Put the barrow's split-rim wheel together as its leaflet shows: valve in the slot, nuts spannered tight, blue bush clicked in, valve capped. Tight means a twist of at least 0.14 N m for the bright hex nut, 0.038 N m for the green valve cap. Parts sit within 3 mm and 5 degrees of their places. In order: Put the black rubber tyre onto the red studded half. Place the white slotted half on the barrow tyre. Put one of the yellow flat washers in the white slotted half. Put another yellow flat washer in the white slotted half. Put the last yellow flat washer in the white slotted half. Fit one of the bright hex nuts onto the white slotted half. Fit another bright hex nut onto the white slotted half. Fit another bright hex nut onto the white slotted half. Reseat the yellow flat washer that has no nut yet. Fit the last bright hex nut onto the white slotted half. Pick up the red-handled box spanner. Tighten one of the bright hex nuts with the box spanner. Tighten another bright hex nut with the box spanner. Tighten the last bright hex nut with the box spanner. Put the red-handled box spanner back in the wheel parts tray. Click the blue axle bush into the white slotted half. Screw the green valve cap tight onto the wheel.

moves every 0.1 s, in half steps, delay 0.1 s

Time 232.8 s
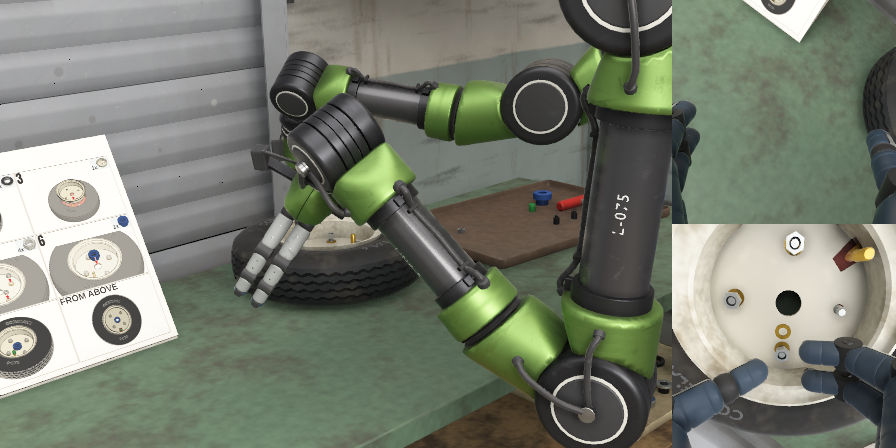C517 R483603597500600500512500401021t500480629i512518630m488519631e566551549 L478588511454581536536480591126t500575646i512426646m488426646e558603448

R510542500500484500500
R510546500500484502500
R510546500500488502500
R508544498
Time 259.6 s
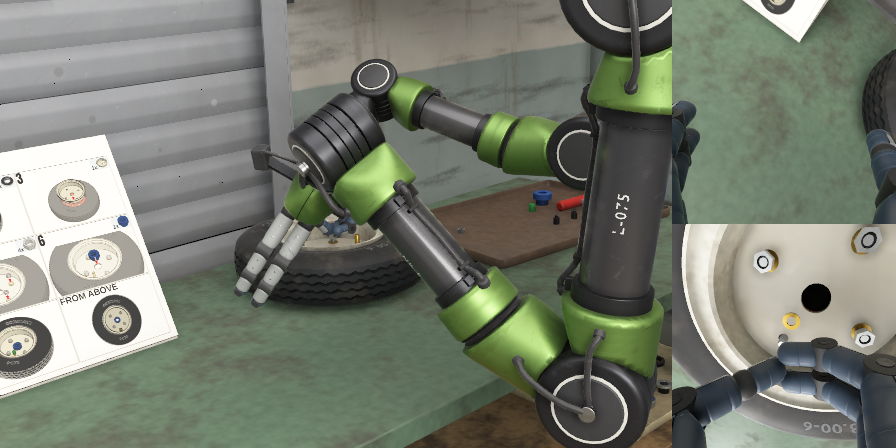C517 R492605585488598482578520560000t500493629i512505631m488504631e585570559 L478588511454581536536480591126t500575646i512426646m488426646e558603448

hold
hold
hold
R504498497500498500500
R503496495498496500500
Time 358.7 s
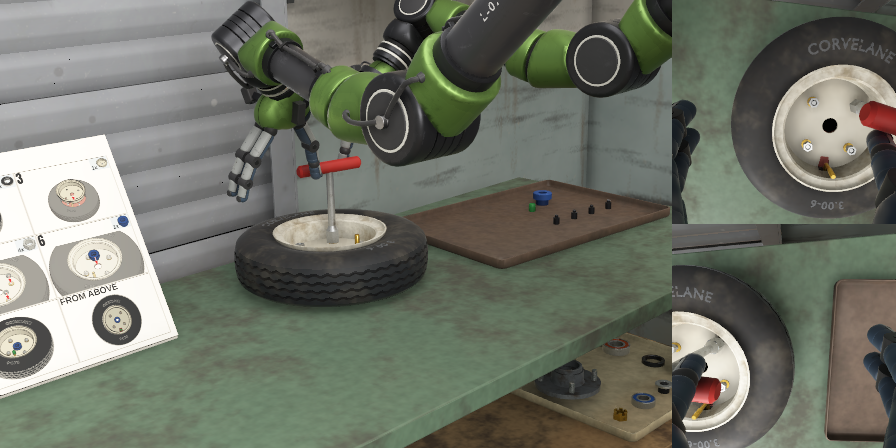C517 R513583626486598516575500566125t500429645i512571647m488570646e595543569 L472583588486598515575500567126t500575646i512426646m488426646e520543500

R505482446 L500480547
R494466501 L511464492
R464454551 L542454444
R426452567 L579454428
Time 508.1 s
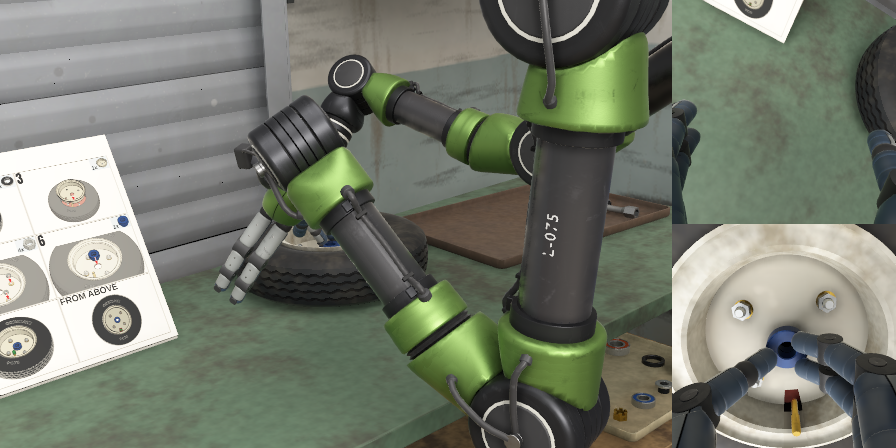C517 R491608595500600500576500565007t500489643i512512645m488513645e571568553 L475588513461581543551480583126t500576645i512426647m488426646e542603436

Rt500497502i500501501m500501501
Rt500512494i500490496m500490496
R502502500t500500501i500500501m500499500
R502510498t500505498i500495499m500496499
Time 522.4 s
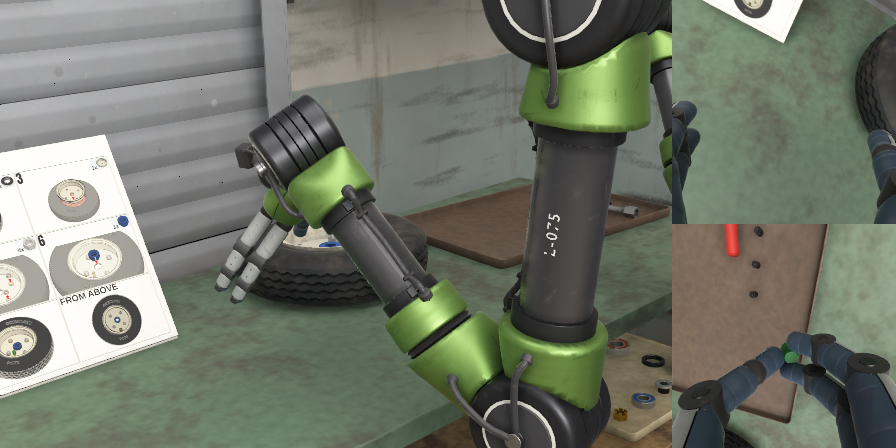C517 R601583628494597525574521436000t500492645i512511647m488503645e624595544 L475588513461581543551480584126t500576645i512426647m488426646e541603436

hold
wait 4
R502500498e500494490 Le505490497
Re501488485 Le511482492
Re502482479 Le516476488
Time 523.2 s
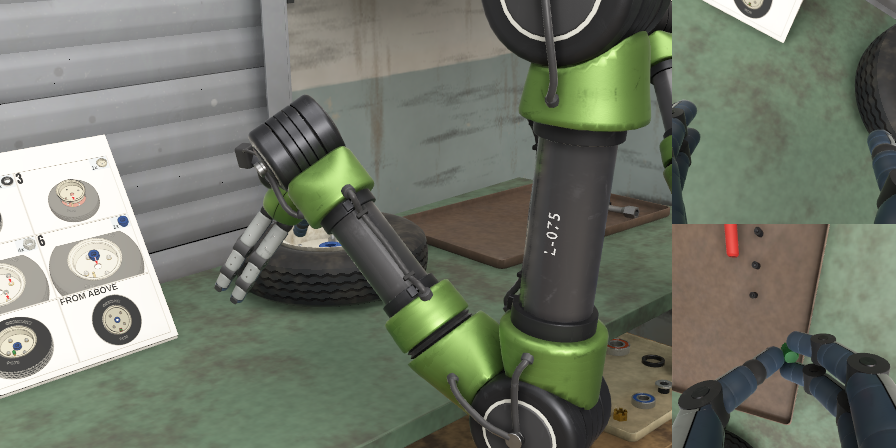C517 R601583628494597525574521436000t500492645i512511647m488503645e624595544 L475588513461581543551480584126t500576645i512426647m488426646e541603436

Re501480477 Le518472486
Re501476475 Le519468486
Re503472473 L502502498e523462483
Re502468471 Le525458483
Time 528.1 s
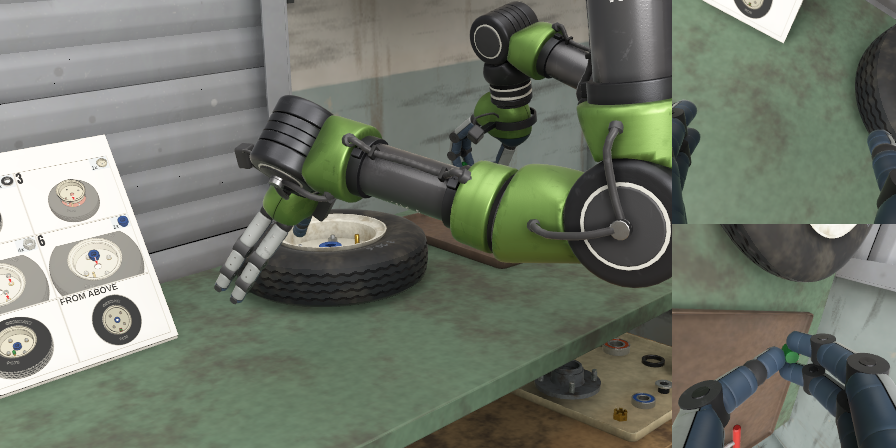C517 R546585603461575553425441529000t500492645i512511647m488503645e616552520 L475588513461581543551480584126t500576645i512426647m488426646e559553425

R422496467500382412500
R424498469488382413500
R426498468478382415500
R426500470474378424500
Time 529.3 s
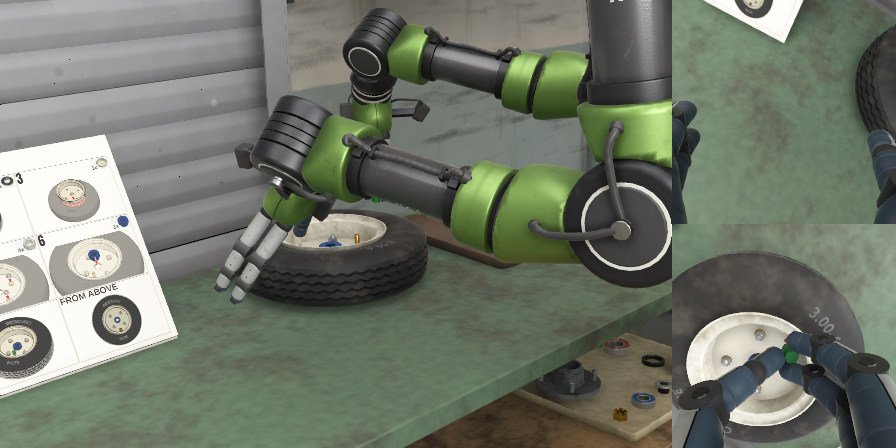C517 R508589586501600502524501403000t500492645i512511647m488503645e588542528 L475588513461581543551480584126t500576645i512426647m488426646e559553424

R455548481496388503500
R473538489499426504500
R489522494
hold
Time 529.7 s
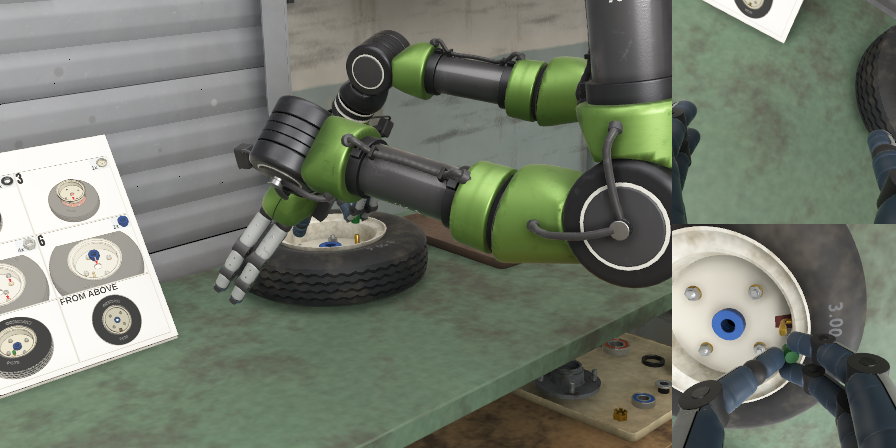C517 R501596583501600501573500432000t500492645i512511647m488503645e589542528 L475588513461581543551480584126t500576645i512426647m488426646e559553424

Rt500502499
hold
R502498498498500502500
hold
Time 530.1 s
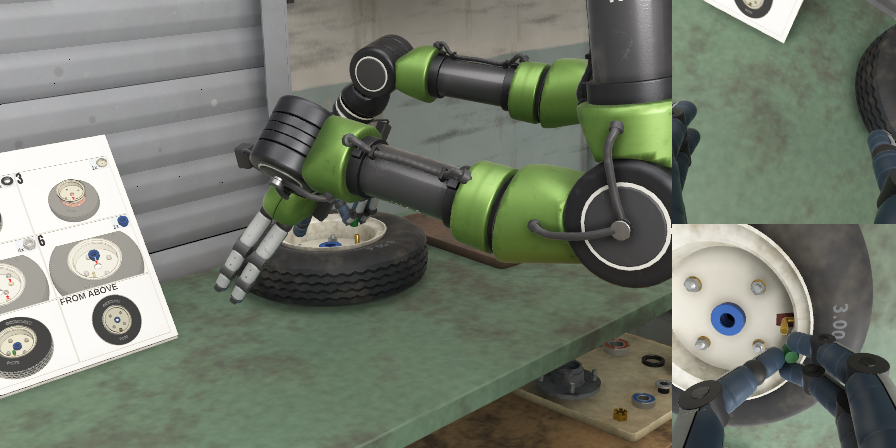C517 R500596583500600501576501434000t500492645i512511647m488503645e590543528 L475588513461581543551480583126t500576645i512426647m488426646e559553424

hold
R502498500
R505504505497500496500
R507514515492500489500
R508520519489500488500
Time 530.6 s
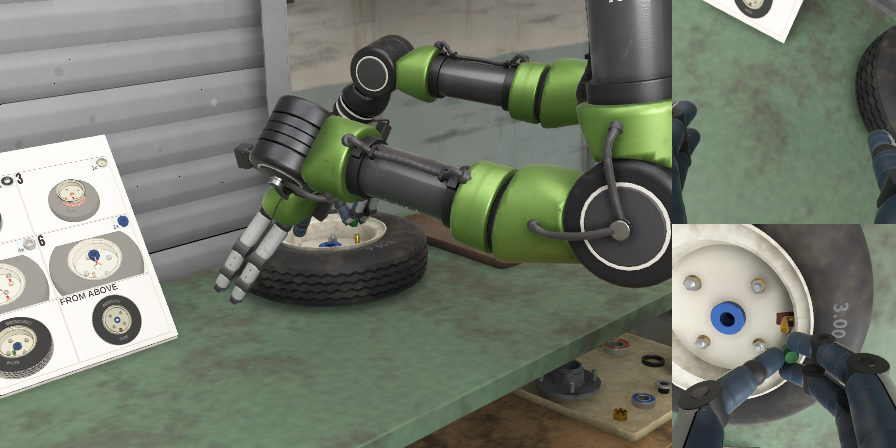C517 R500596583500600500576500434000t500492645i512511647m488503645e590543529 L475588513461581543551480583126t500576645i512426647m488426646e559553424

R507522515
R504516509
R503512504
R502506500
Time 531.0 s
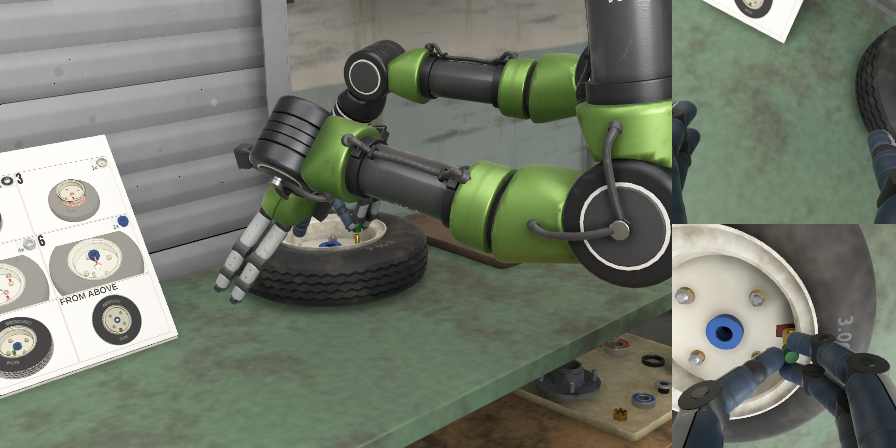C517 R501600585505600495575493435000t500492645i512511647m488503645e586540532 L475588513461581543551480584126t500576645i512426647m488426646e559553424

R502502498
hold
R502500498
R504500499
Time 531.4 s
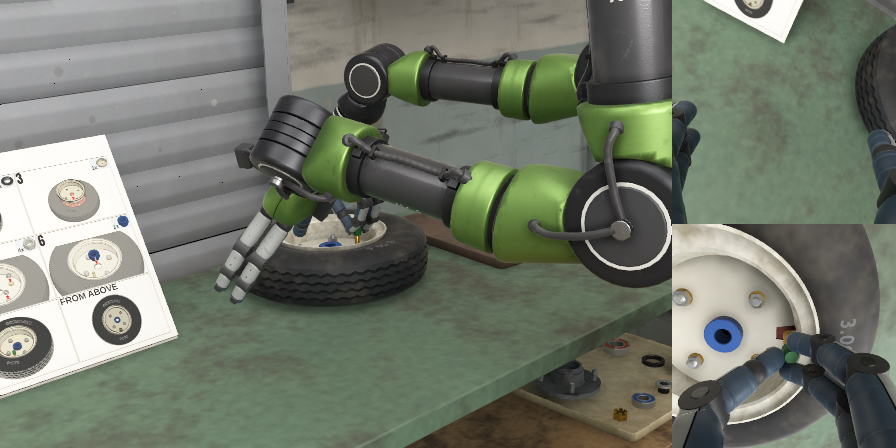C517 R501601585505600495575493435000t500492645i512511647m488503645e586540532 L475588513461581543551480584126t500576645i512426647m488426646e559553424

hold
R504502499
R502504500
hold
R502504500
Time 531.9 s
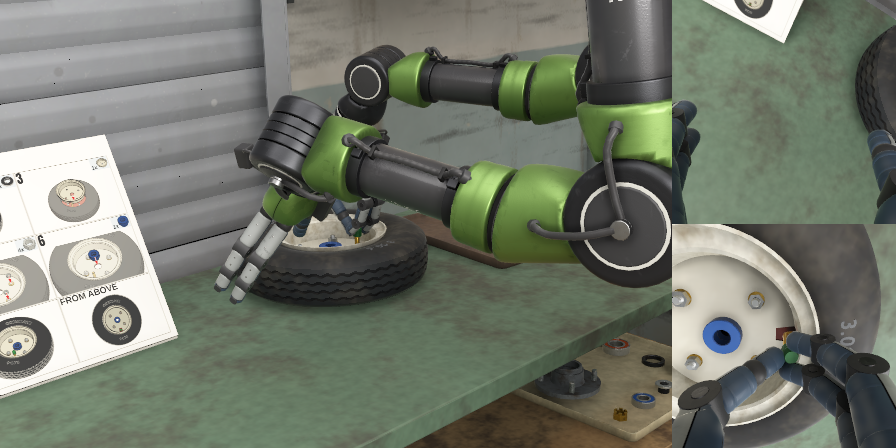C517 R501601585505600495575493435000t500492645i512510647m488502645e586540532 L475588513461581543551480584126t500576645i512426647m488426646e559553424

R502504500
hold
hold
hold
R506500499500544498500t500506498i500494498m500499500
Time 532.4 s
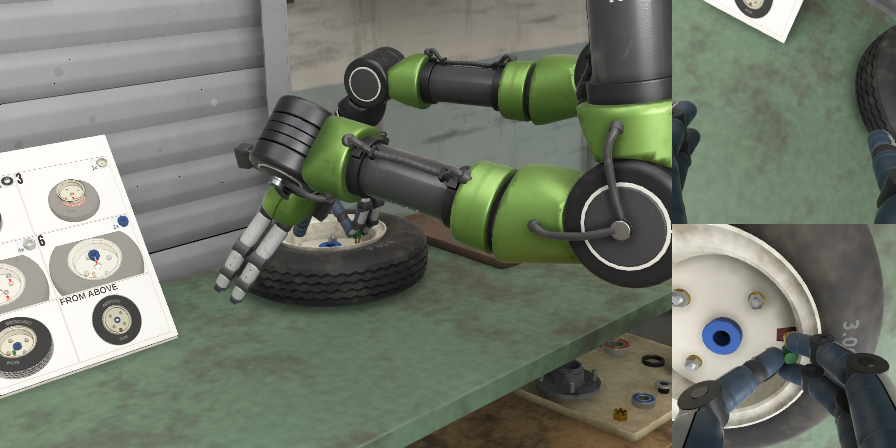C517 R501602585505600496575493435000t500492645i512510647m488502645e586540532 L475588513461581543551480583126t500576645i512426647m488426646e559553424

R508500500498590498500t500507497i500493497m500498499
R511500502493630497500
R511500504489646496500
R511498502489654496500m500499500
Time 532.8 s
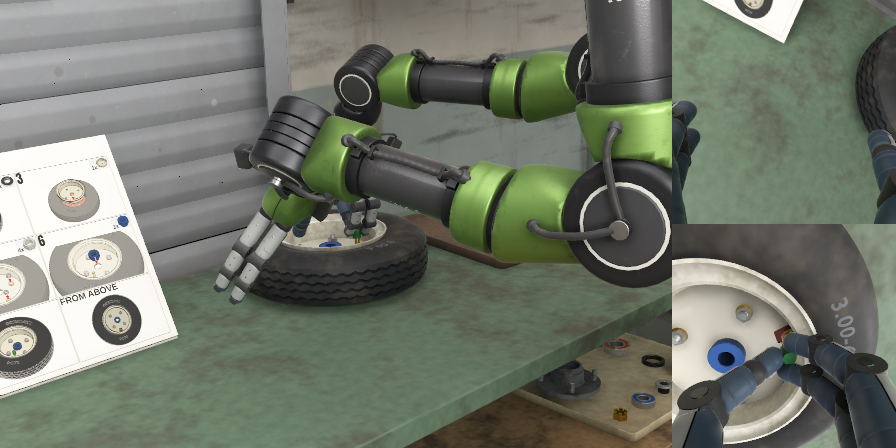C517 R502602585503599490538490408000t500491645i512508646m488501644e584538532 L475588513461581543551480584126t500576645i512426647m488426646e559553424

R512498500493656497500
R512498498498658498500
R511498496500658498500
R511498494502656498500e447436531
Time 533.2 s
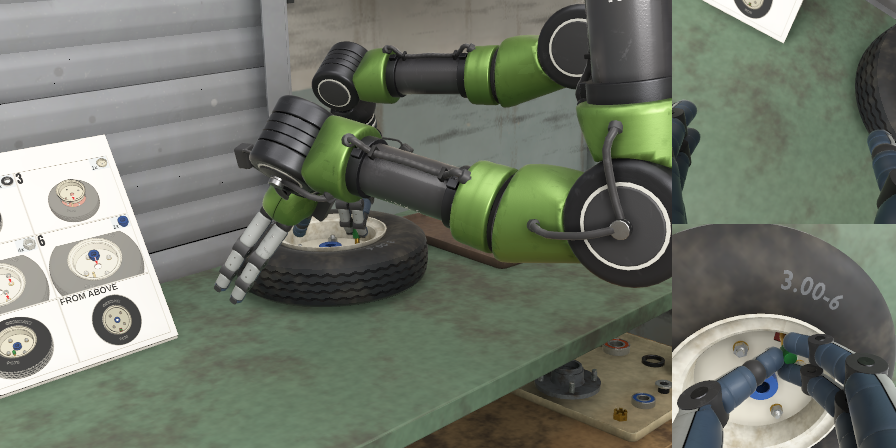C517 R503602586493599487457485411000t500492645i512508646m488501645e576532536 L475588513461581543551480584126t500576645i512426647m488426646e559553424

R509498492502656498500e448432535
R506498491499656496500e453430538
R504498491500656498500e459438539
R504498489498656498500
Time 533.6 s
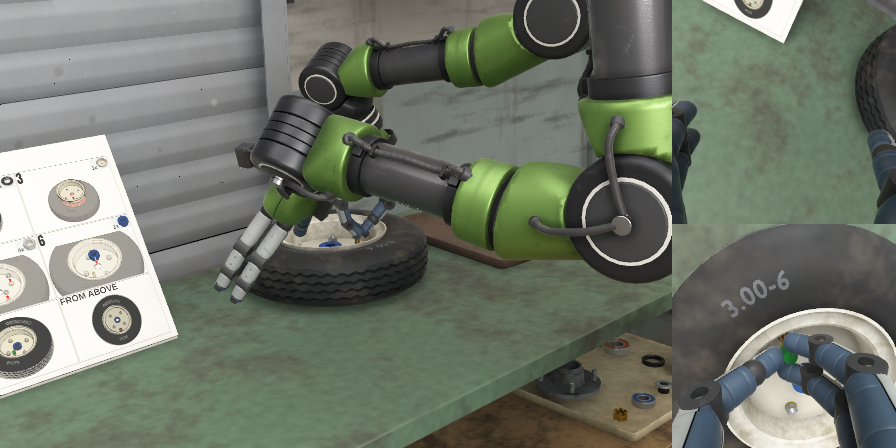C517 R504602585485599497404485474000t500492645i512508646m488501645e569523540 L475588513461581543551480583126t500576645i512426647m488426646e559552424

R502498489498656498500
R500498490498656498500
R498498492498656498500
R496498493498658500500
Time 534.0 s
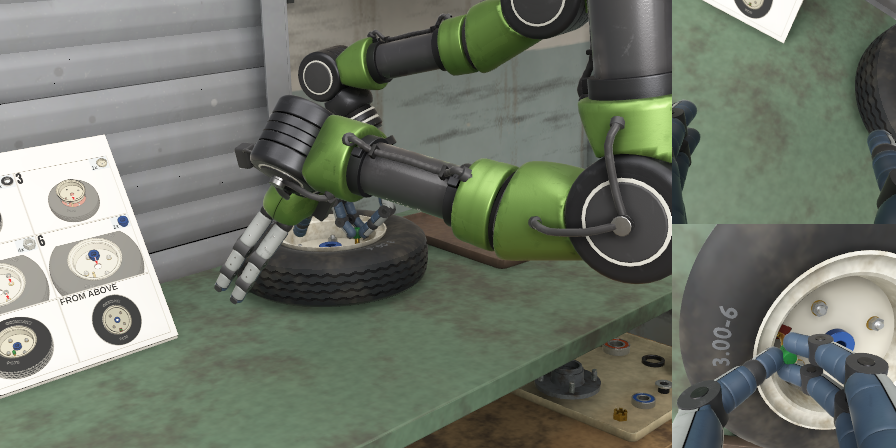C517 R504602584488599509418485555000t500492645i512508646m488501645e566518545 L475588513461581543551480583126t500576645i512426647m488426646e559552424

R495498495498658500500
R493498497498658500500
R494498499498656502500
R494498501498656502500
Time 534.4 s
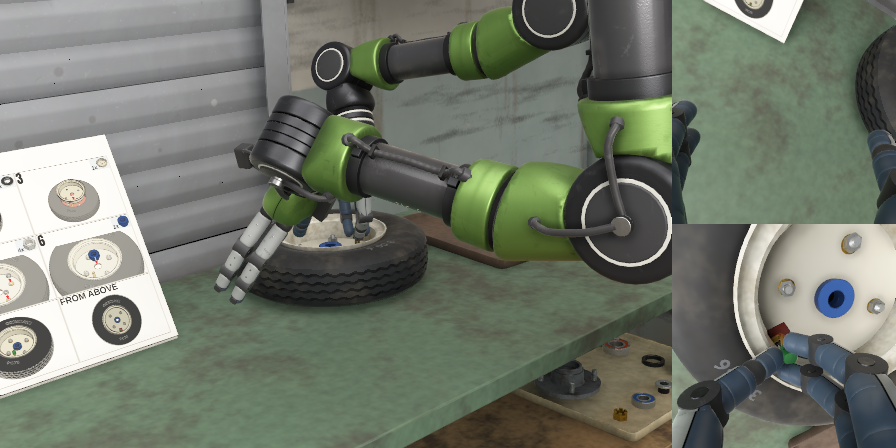C517 R503602583499599515488485598000t500492645i512508646m488501645e570521546 L475588513461581543551480584126t500576645i512426647m488426646e559552424

R495498503498656502500
R495498505498658502500
R497498505501658504500
R497498507501658504500
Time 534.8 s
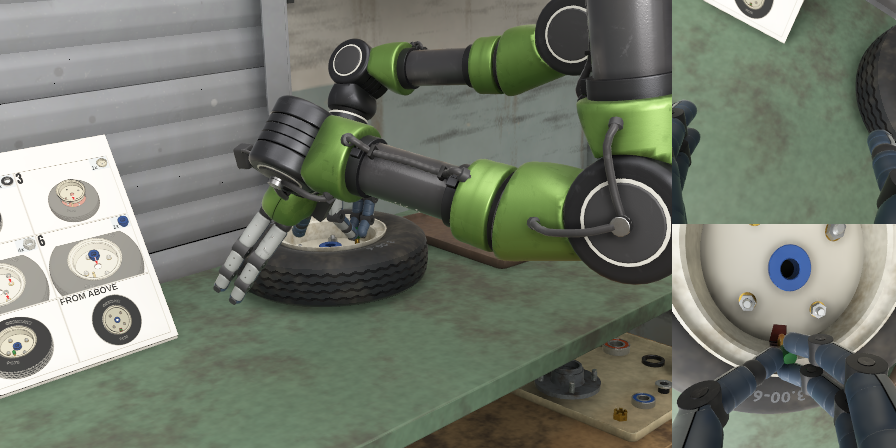C517 R502602583511599511566484574000t500492645i512508646m488501645e577529543 L475588513461581543551480584126t500576645i512426647m488426646e559552424

R500498508501656504500
R502498508501656504500
R504498507503652504500
R503498505503614504500
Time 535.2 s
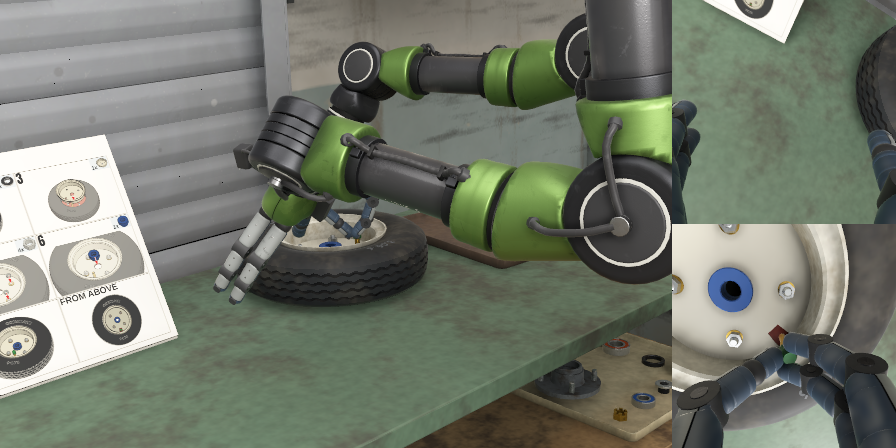C517 R501602584516599499599484499000t500491645i512508646m488501645e582535538 L475588513461581543551480584126t500576645i512426647m488426646e559552424

R503498504503568504500
hold
hold
hold
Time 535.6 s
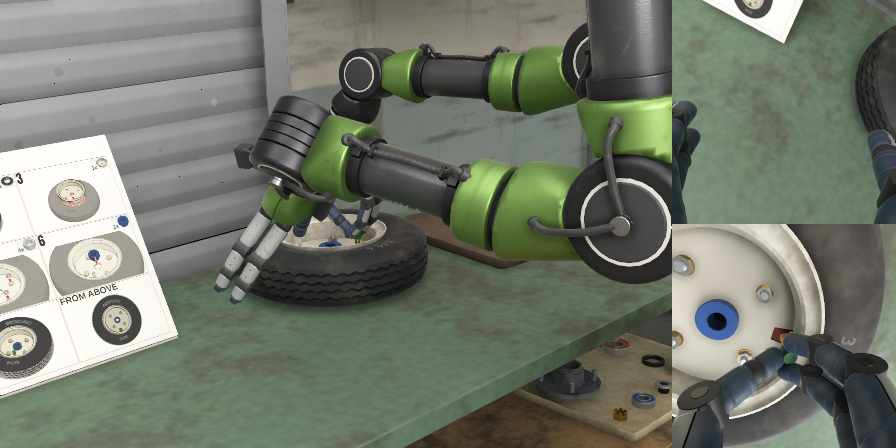C517 R501602585513599494591486460000t500492645i512508646m488501645e583536535 L475588513461581543551480583126t500576645i512426647m488426646e559552424

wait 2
Ri500495498m500500499
Rt500501499i500499499m500505500
Rt500495500i500504500m500511501
Rt500492501i500506500m500513502
Rt500492501i500506501m500514503
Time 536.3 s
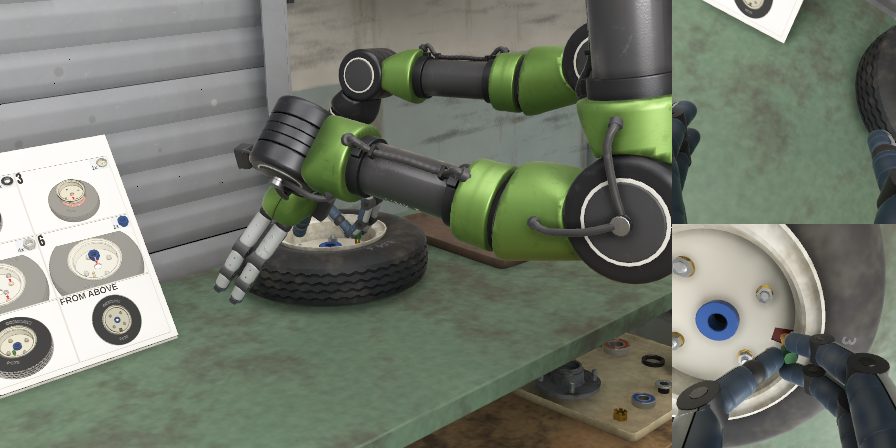C517 R501602585513599494591486460000t500491645i512510646m488503644e583536535 L475588513461581543551480584126t500576645i512426647m488426646e559552424

Rt500495501i500506501m500513503
Rt500498500
Ri500501500m500501500
R502498498500478500500i500499500m500498500
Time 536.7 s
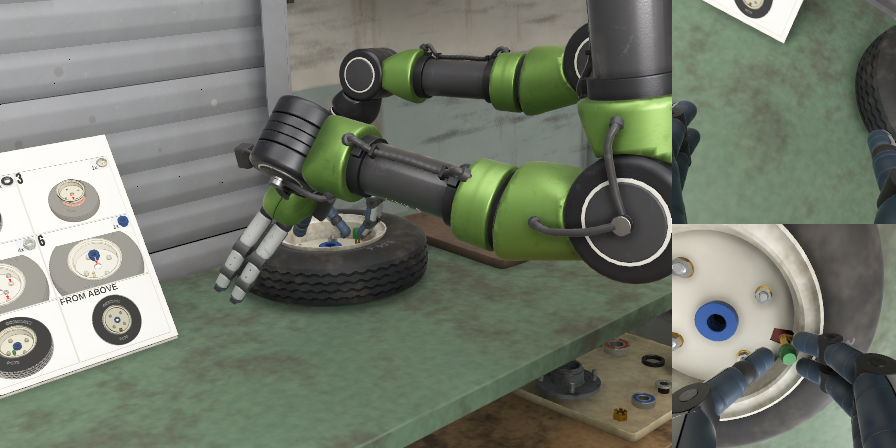C517 R501602585513599494591486460016t500484646i512516647m488517647e583537535 L475588513461581543551480583126t500576645i512426647m488426646e559552424

R503498495500434500500
R505498493500390500500
R505498493500360500500
R503498493498348500500
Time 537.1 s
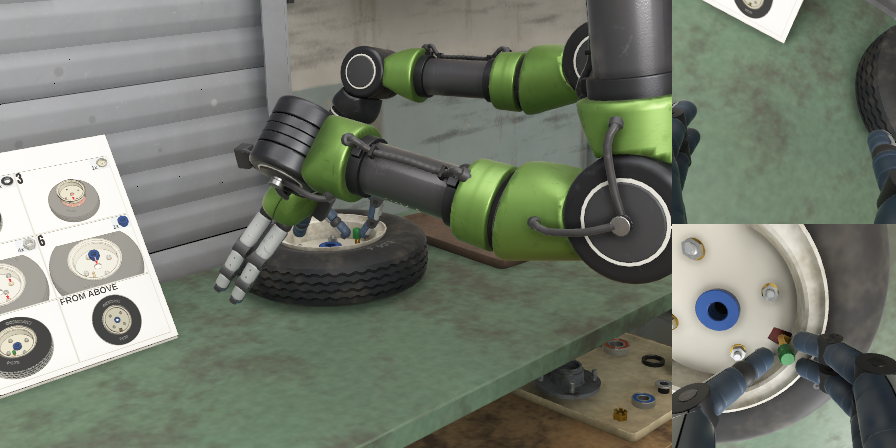C517 R502602584515599498598485486015t500484645i512515647m488516647e583536536 L475588513461581543551480583126t500576645i512426647m488426646e559552424

R501496494498344502500
R501498494496344503500
R503496495496344503500
R505496497498344500500
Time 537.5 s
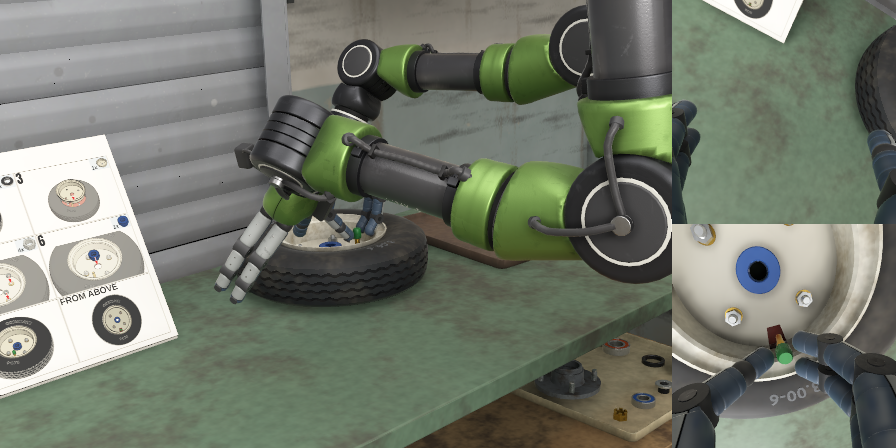C517 R502602584512599510576485563015t500484645i512515647m488515647e580532541 L475588513461581543551480584126t500576645i512426647m488426646e559552424

R507496496498344500500
R507498496498344500500
R507498496498344498500
R507498496498346498500
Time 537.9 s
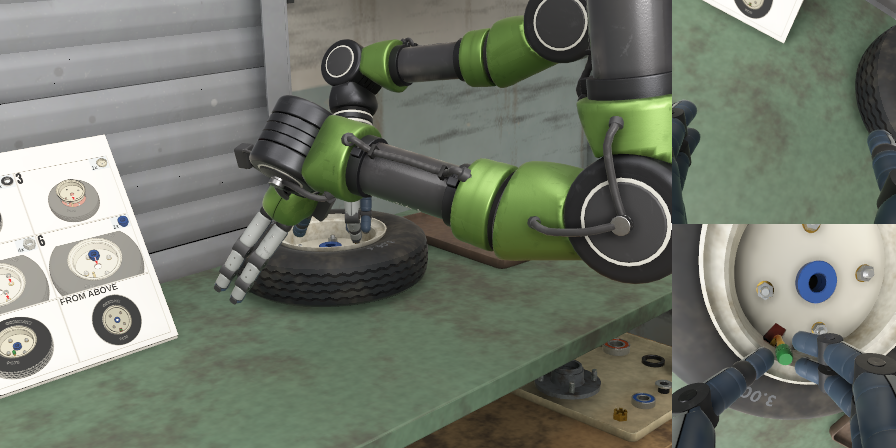C517 R503602584500599515502485599014t500484645i512515647m488515647e572524545 L475588513461581543551480584126t500576645i512426647m488426646e559552424

R508498498498346498500
R508496500498344498500
R508496500500344498500
R508496500500344498500t500499501
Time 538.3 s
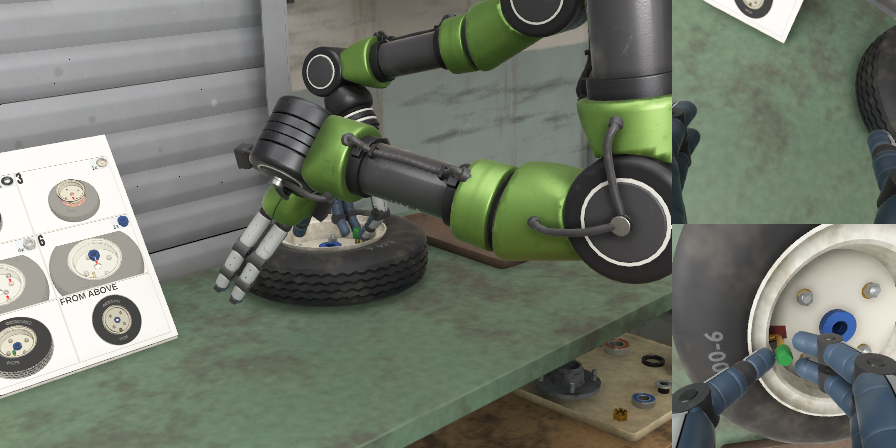C517 R503602584489599510427485566014t500484645i512515647m488515647e566517546 L475588513461581543551480584126t500576645i512426647m488426646e559552424

R506498501502344498500
R505498503502344498500
R503498504502344498500
R501498504502344498500
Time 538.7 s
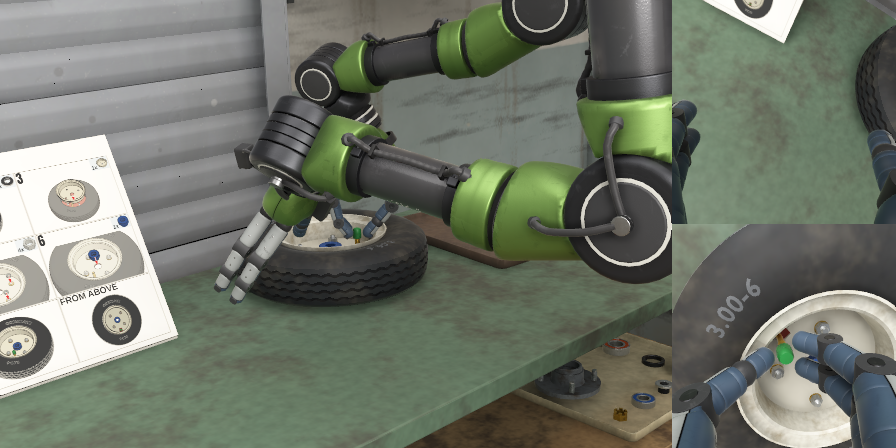C517 R503602585485599498402485488014t500484646i512515647m488515647e566520542 L475588513461581543551480584126t500576645i512426647m488426646e559552424

R501498504502344500500
R500498502502344500500
R500498502502344500500
R498498500502344500500
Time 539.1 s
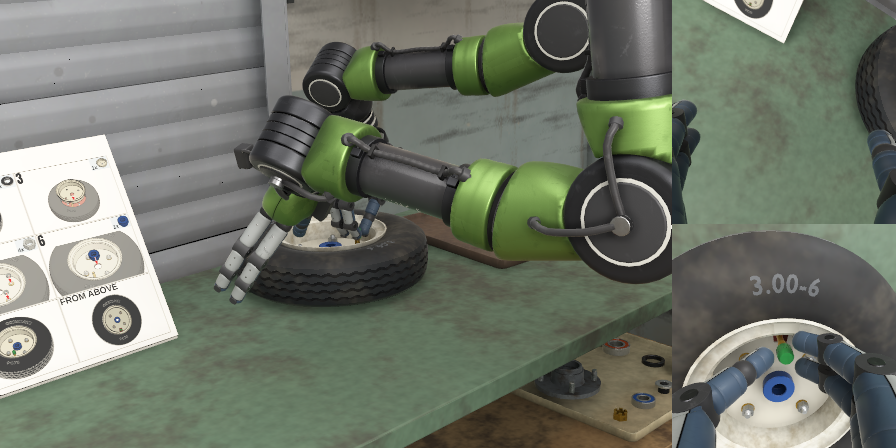C517 R503602585492599487445485418015t500484646i512515647m488515647e572528537 L475588513461581543551480583126t500576645i512426647m488426646e559552424

R498498500502344502500
R498498498502344502500
R498498498500344502500
R498498500501366504500
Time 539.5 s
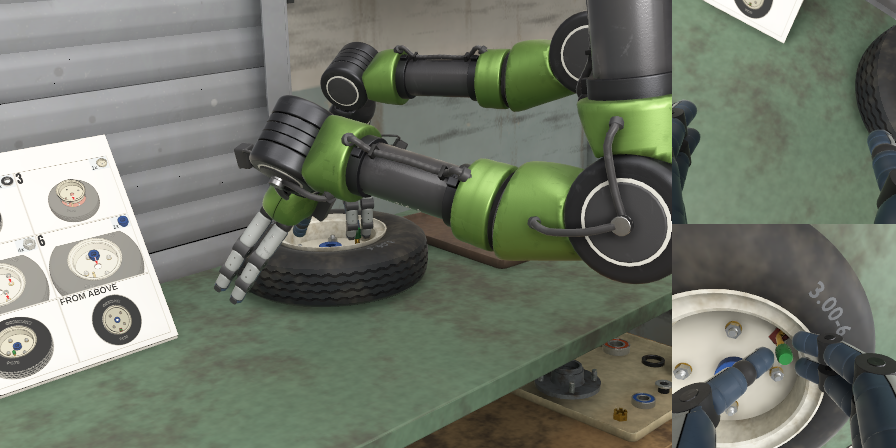C517 R502602585505599485527485405015t500484646i512515647m488515647e580534534 L475588513461581543551480583126t500576645i512426647m488426646e559552424

R498498502501412504500
hold
hold
hold
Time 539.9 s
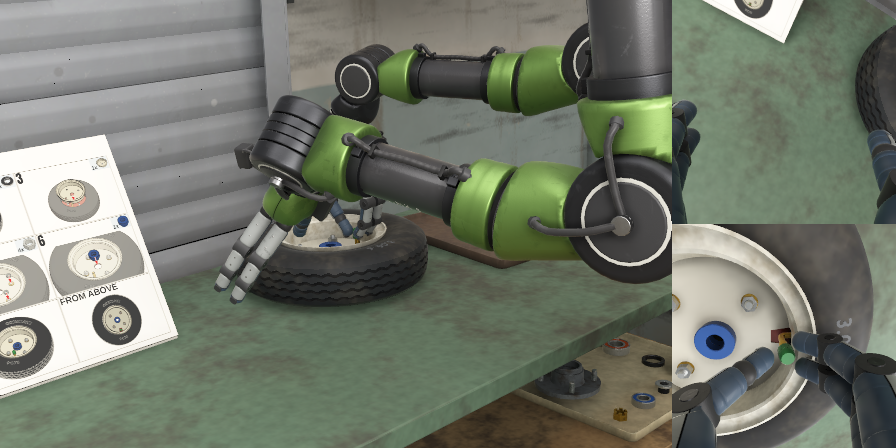C517 R502602585511599491575486435015t500484646i512515647m488515647e583536534 L475588513461581543551480583126t500576645i512426647m488426646e559552424

hold
Rt500505500i500496500m500496500
Rt500506500i500494500m500494500
Rt500506500
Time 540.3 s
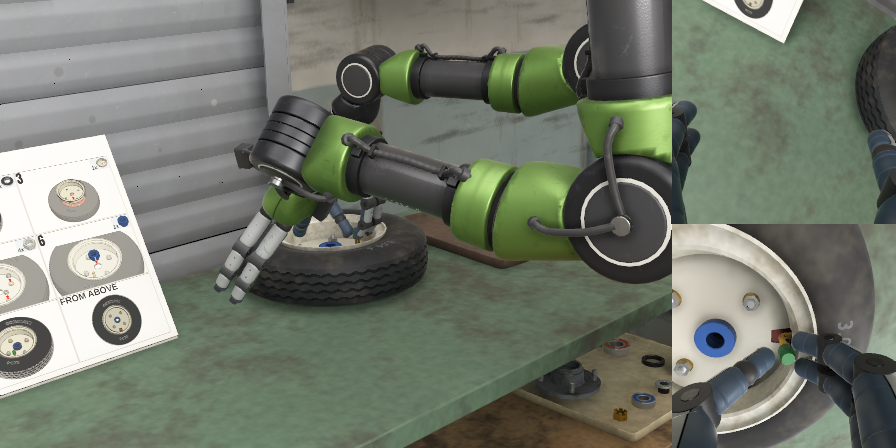C517 R502602585511599491576486437011t500485646i512514647m488514647e583537534 L475588513461581543551480583126t500576645i512426647m488426646e559552424

Rt500506499i500494499m500494499
R502498500500504500500t500501499i500494499m500494499
R506498499500542500500t500502499i500497499m500499499
R508498500500588500500t500505498i500497499m500497499
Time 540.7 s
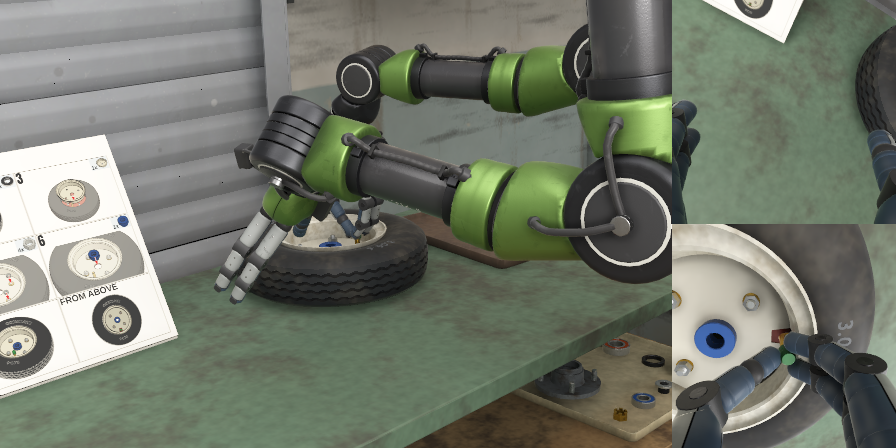C517 R502602585511599491575486435003t500489646i512508647m488509647e583537534 L475588513461581543551480584126t500576645i512426647m488426646e559552424

R508498500502628500500t500509497i500496498m500495498
R508498500502646500500t500510496i500495498m500494498
R508498500502654500500
R510498500502656500500
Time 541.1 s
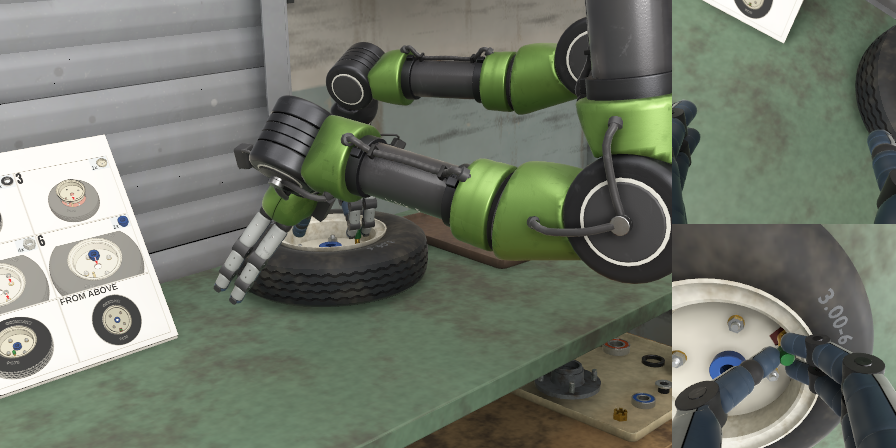C517 R502602585503599485520485403001t500489646i512506646m488507646e581535534 L475588513461581543551480584126t500576645i512426647m488426646e559552424

R510498498502658498500
R509498496502656498500
R507496494502656498500
R507496494502656498500
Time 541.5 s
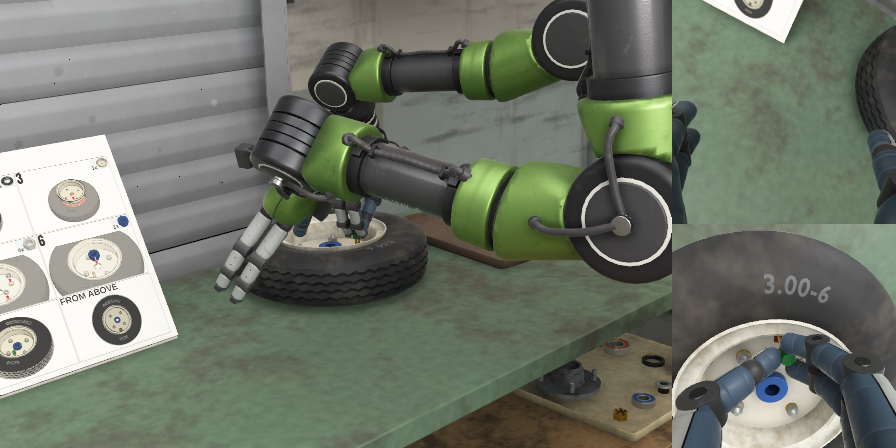C517 R503602585490599488440485422000t500490645i512506646m488508646e574529536 L475588513461581543551480584126t500576645i512426647m488426646e559552424

R505496493500656498500
R505496493500656498500
R503496493498656498500
R503496493498656498500
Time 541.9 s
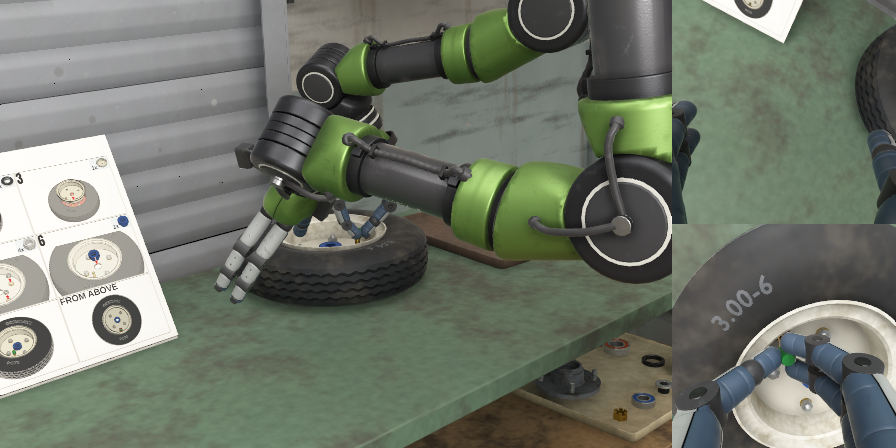C517 R503602584485599500401485495000t500490645i512506646m488508646e567521541 L475588513461581543551480583126t500576645i512426647m488426646e559552424

R501496494498656498500
R501496494498656500500
R499496496498656500500
R497496496498656502500
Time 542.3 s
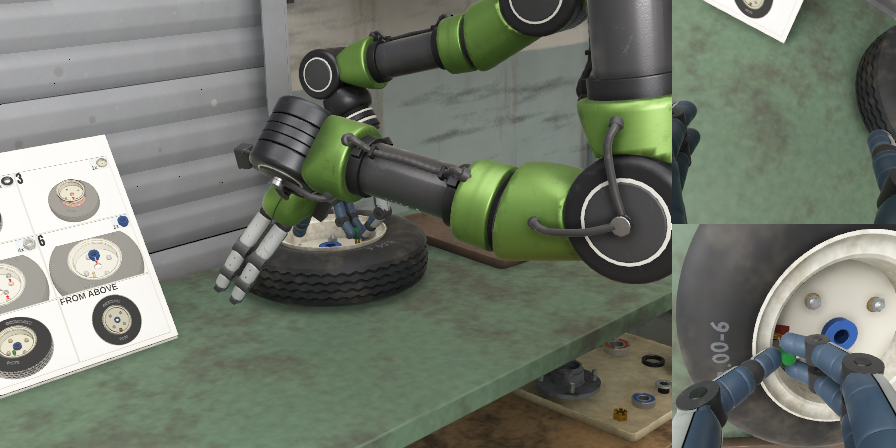C517 R503602584490599511431485571000t500490645i512506646m488508646e566517546 L475588513461581543551480584126t500576645i512426647m488426646e559552424

R498496498498656502500
R498496498498658502500
R498498500498658502500
R496498501499658504500
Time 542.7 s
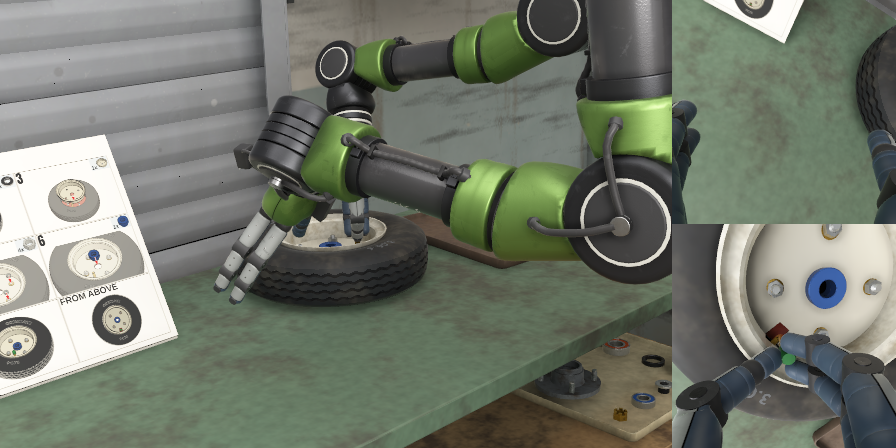C517 R502602583503599515508485598000t500490645i512506646m488507646e572523545 L475588513461581543551480584126t500576645i512426647m488426646e559552424

R498498502499658504500
R499496504501656504500
R501496506501656504500
R501496506501656504500
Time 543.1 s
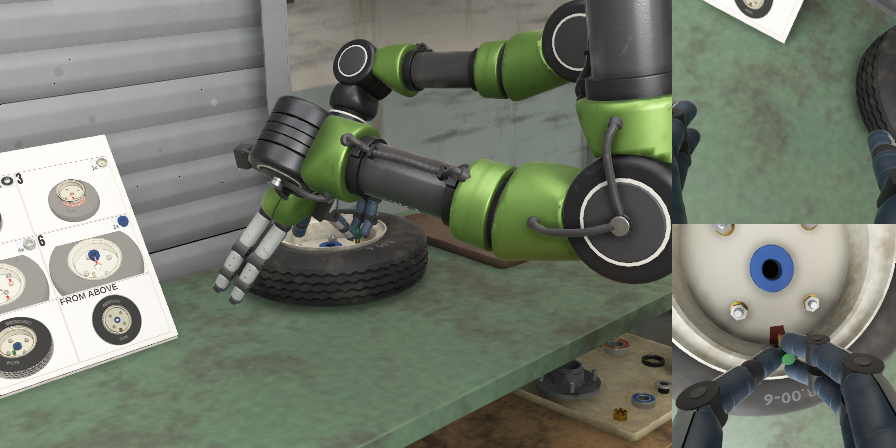C517 R502602584513599508580484558000t500490645i512506646m488507646e579531541 L475588513461581543551480584126t500576645i512426647m488426646e559552424

R503498505503658504500
R503498505503652504500
R501496504503614505500
hold
